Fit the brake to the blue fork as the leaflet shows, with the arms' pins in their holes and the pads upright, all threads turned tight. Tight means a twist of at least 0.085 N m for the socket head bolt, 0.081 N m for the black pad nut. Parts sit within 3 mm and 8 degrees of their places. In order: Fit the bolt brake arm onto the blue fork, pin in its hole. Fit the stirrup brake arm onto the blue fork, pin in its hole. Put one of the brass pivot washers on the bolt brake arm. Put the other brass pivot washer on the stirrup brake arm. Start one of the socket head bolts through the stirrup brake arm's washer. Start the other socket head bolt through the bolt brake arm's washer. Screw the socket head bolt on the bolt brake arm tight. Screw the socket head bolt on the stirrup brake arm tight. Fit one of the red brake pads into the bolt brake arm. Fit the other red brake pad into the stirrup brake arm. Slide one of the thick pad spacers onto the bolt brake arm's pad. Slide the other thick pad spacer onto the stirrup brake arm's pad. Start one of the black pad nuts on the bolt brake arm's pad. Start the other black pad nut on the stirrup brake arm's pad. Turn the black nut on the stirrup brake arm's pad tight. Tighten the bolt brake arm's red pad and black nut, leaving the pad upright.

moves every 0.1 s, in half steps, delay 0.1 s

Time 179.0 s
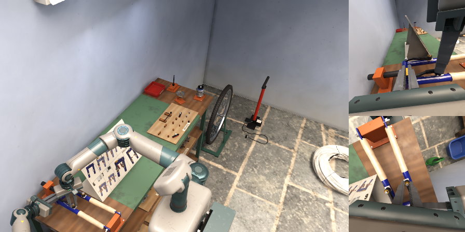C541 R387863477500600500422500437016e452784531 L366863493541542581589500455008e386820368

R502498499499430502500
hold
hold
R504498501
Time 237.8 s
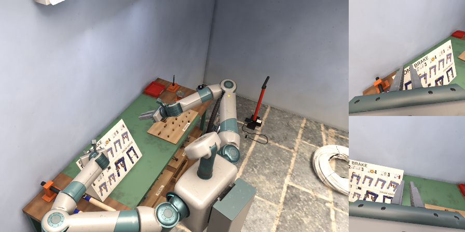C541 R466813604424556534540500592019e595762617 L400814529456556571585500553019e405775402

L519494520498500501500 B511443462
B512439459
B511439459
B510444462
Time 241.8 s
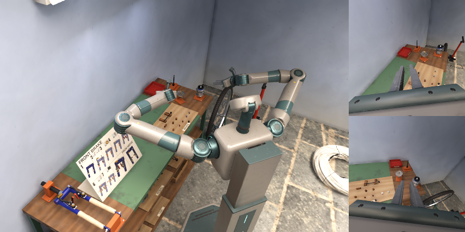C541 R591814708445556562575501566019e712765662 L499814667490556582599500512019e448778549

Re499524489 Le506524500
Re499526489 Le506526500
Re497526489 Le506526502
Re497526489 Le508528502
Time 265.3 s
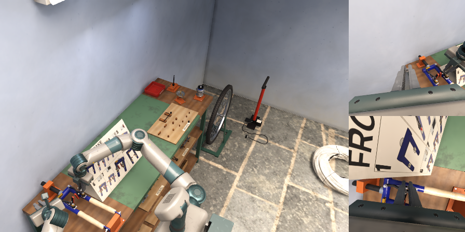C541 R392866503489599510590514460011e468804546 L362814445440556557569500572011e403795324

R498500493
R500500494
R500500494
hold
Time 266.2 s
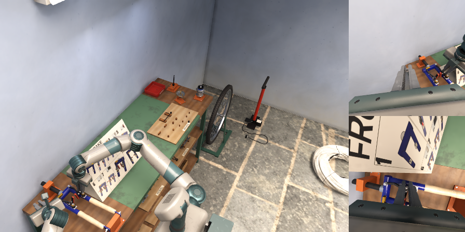C541 R391866501489599510590514460011e467804544 L362814445440556557569500572011e403795324

hold
hold
R505488497 L507502504502506501500
R505466497 L509516517506518502500
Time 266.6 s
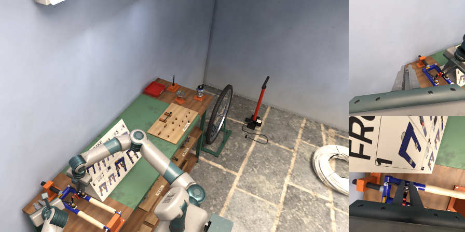C541 R391866501489599511590514459016e467804544 L362814445440556557569500572011e403795324

R507436496 L515534532512534502500
R511406491 L522550544518550503500
R512384493500498500500 L527558550522562504500
R513368498504492501500 L528564552522566504500
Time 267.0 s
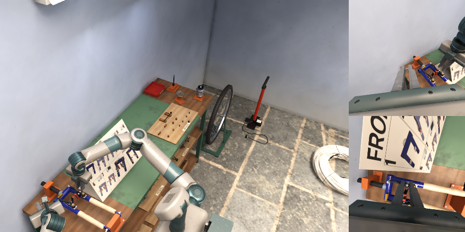C541 R391858501489599510590514460017e468800543 L364819450450552569580497560011e402802321

R518368510511482503500 L528560552522566504500
R522388525522466509500 L529554549522560503500
R525412541530452511500 L527548544522556504500
R524434553536442513500 L525548541520552504500
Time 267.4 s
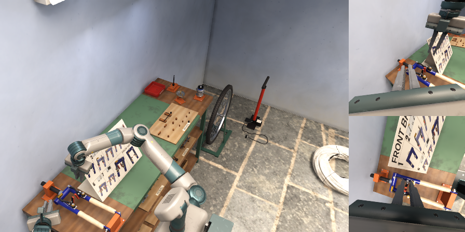C541 R394836502486598515593518469017e471788540 L368830459480542588597494525011e400817317

R523450557540436514500e556472536 L525550541520552504500
R522460559542432515500 L526554539520554504500
R521466561545428518500 L530562540522560504500
R522466565549422519500 L532570541522564504500
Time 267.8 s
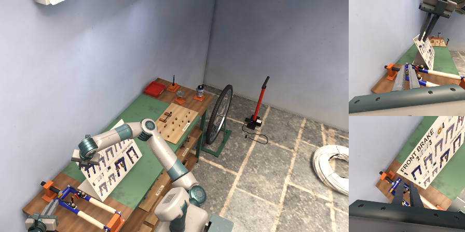C541 R397826511470591528595528510017e481783546 L372839465508532594600494494011e395834323

R523468568551418519500 L531582536522558504500
R524468566551418518500 L527588529518546503500e487594584
R525466562551418518500 L518584516510526501500
R526466558551418519500 L510570507504512501500
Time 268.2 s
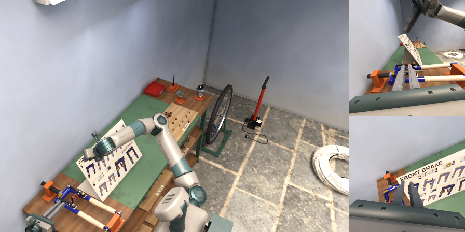C541 R400821522445577533575527560017e497785559 L376853472539521590592499460011e391855338

R525468556549420519500e621560578 L504542501
R524472551545426518500e616562566
R519478539536440513500 L502504501
R515484525526458510500
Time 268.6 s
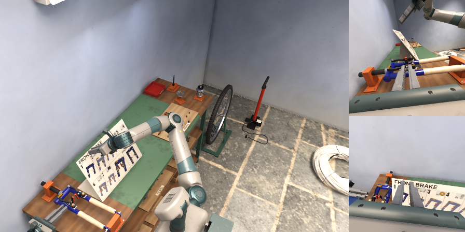C541 R404816532424561522535510593017e517794572 L377862472544519588589500455011e391860341

R509490513515476507500
hold
hold
hold
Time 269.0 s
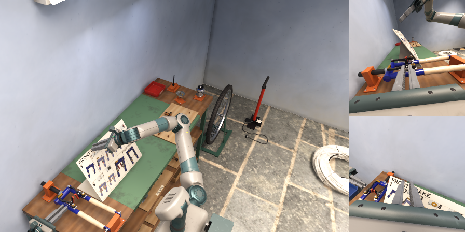C541 R406814536418556514516500599017e526799576 L377862473544520588589500455011e391860341

hold
hold
hold
R501498496
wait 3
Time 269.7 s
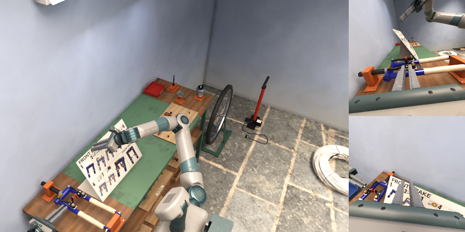C541 R406814535418556514516500599017e526799576 L377862473544520588589500455011e391860341

L502498501
L505498510
L511498520
L513500525
L514502523
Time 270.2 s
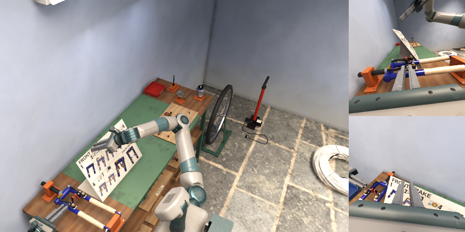C541 R406814535418556514516500599017e526799576 L378862474544519588589500455011e391860342

L510502516
L507500511
hold
L504498501
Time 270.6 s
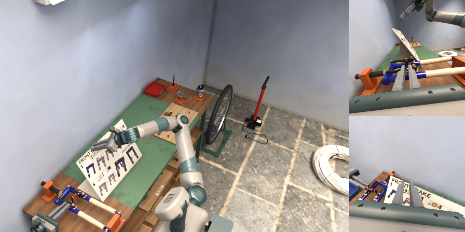C541 R406814535418556514516500599017e526799576 L379863477544520588589500455011e391861344

hold
hold
L502500499500502500500
L504500501
L505500504
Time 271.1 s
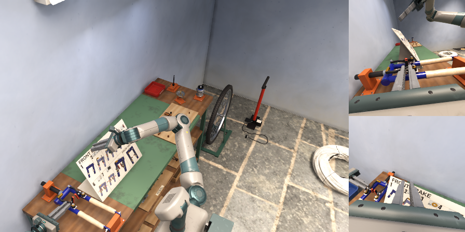C541 R406814535418556514516500599017e526799576 L380863478544520588589500455011e391861344

L507500506
L507500506
L507500506
L507500506
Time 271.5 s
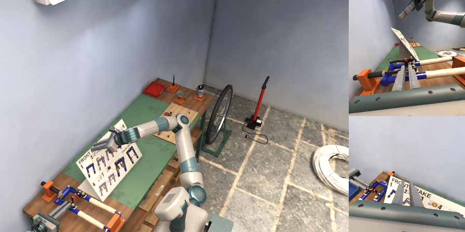C541 R406814535418556514516500599017e526799576 L380863479545520587589500454011e390861345

L507500506
hold
hold
L506498502
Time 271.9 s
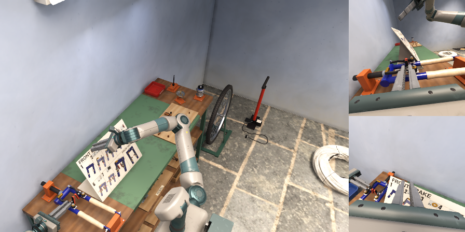C541 R406814535418556514516500599017e526799576 L380864479544520587589500455011e390861346

hold
hold
R492502477505486491500
R481508452510470480503
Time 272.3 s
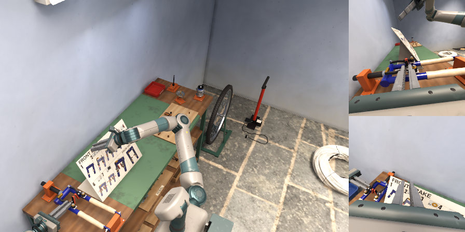C541 R406814535418556514516500599017e526799576 L380864480544520587589500455011e390861346

R465516421516450469500
R458522404518438462503 L506498500
R455524392521430458500e390470450
R456524391522428456500
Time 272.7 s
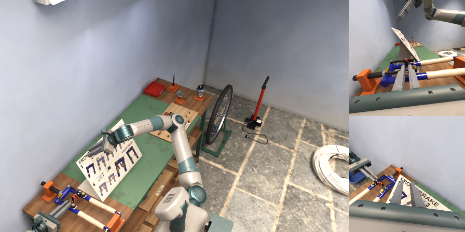C541 R401816525426567499492492599023e516796573 L380863480544520587589500455011e390861346

R458522391522428456500
R459522394522428456505
R460524396521426458500
R462530399523428459500
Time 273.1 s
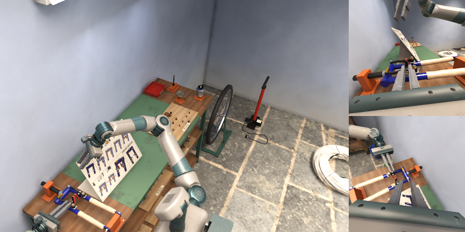C541 R393821506451585482448488585028e494791561 L380864480544520588589500455011e390861346

R466546406520432460500
R470562418519440464500
R480584442514456475500
R490596466508474486500
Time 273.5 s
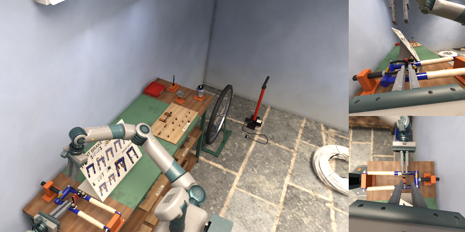C541 R386828490482596479417497555028e470791540 L380864480544519588589500455011e390861346

R498604487
R502602499
R504590501e496546522
R504572501500500500500
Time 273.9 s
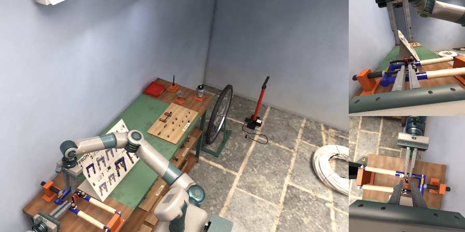C541 R384846485491598481411501545028e463799537 L380864479544520587589500455011e390861346

R504542499
R504520501
hold
hold
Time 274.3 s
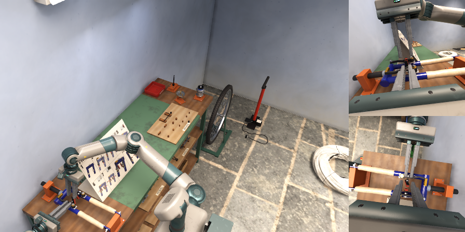C541 R384856485491598481411501545028e463803539 L380864479544520587589500455011e390861346

hold
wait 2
R506496502
hold
hold
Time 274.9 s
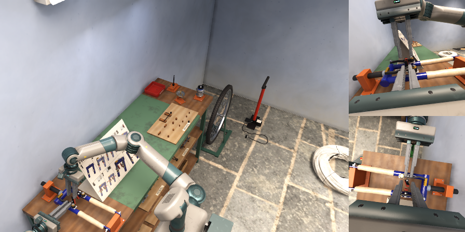C541 R384856485491598481411501545028e463804539 L380864479544520587589500455011e390861346

R504498501
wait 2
R501512502499506502500 L506494502
R501524502501512502500
R501534502501512502500 L506492500
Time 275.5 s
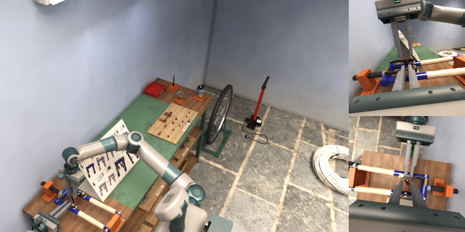C541 R384856485491598481411501546028e464804540 L380864479544520587589500455011e390861346

R502532501
R504526501
R504518501 L506496502
hold
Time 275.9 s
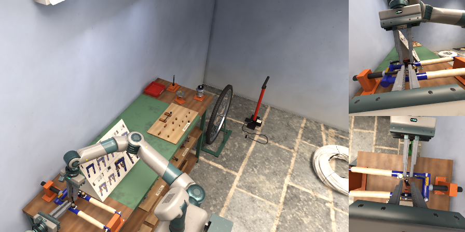C541 R384862486489598482414499550028e464806541 L380863479544520587589500455011e390861346

hold
hold
R504498501500500500472
hold
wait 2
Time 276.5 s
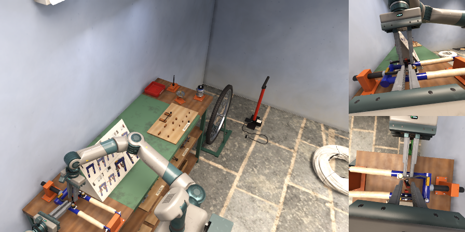C541 R384863486489598482414499550028e464807542 L380863479545520587589500455011e390861346

hold
hold
hold
hold
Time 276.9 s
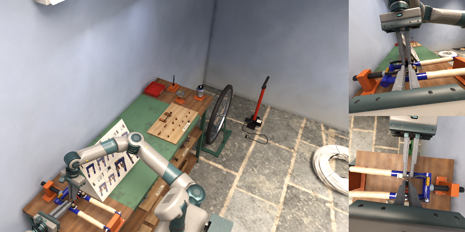C541 R384863486489598483414499550011e464807542 L380863479545520587589500455011e390861346

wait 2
R502498499
hold
R501496496
R499496496
R500496494
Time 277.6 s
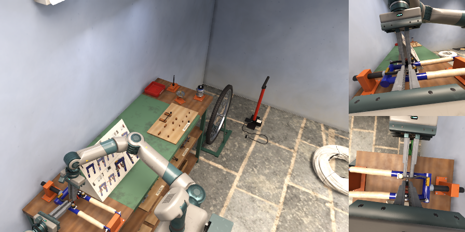C541 R384863485489598483414500550011e464807541 L380863479545520587589500455011e390861346

hold
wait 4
L505498504
L507498504
hold
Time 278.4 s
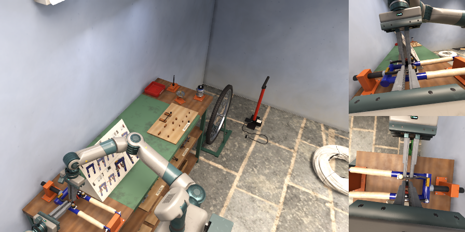C541 R384863485490598483414500550011e463807540 L380863479545520587589500455011e390861346

hold
hold
hold
R504498501500500500511 L506498502502500501510
L506498502502500501506
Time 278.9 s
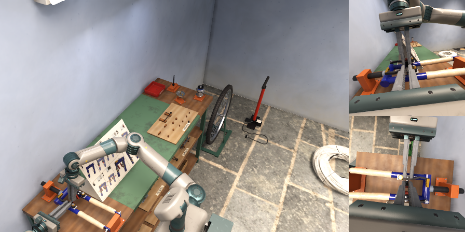C541 R383863484489598482414500550011e463807541 L380863479544520587589500455011e390861346

L510498501500502500500
R504496499
R504482501 L505494491
R502456501 L495490474
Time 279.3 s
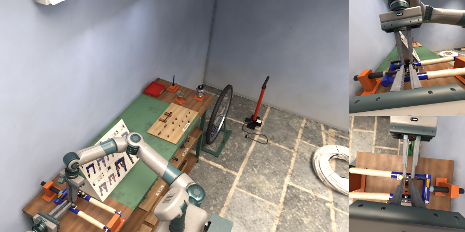C541 R383863484489598482414500550022e463807541 L380863479544519588589500455016e390861346

R504422501 L487472454
R504390499 L479446439
R505370504499504504500 L470422439496490499500
R509360513496510507500 L465406442490472499500e510428426
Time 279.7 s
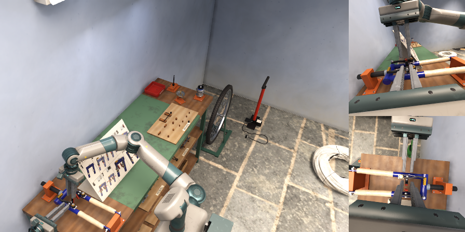C541 R383852485489598482414500550022e464801539 L378860473544519588589500455017e391859342

R518370537492524514500 L468402447484452497500e519402403
R533390564486542527500 L471406451480440498500
R540420583483554535500e613474603 L477418460478436497500
R542448588482558538500 L481430467480440496500
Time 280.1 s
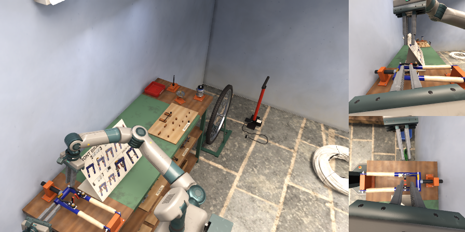C541 R385830489480596481421495561022e471791541 L371844463524526594597496476017e394844327

R539466585483556535500 L483440472482444497500
R536476580481554534500 L480446469485446495500
R535476579482552532500 L481446467484448497500
R539476585481554534500 L483444466482446497500
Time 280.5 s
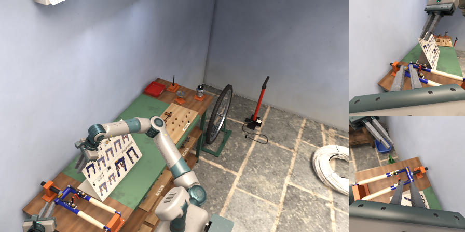C541 R392823504453586483448488585022e492790559 L368833458492537593599494512017e399824316

R545472595482558538500 L482438463478440496500
R549470602481564542500 L481434459478434496500
R550470603479564542500 L480432456478432496500e507404540
R547472594480558538500 L483438459482438499500
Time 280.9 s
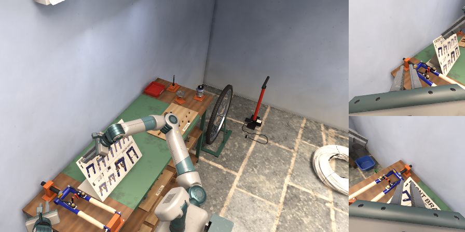C541 R399818520431572495482490598022e512794571 L364824452463547580589495544017e402809316

R538476576485546529500e568518525 L485450466484452497500
R526484552490532520500 L491466474488466498500
R515490527495518511500
hold
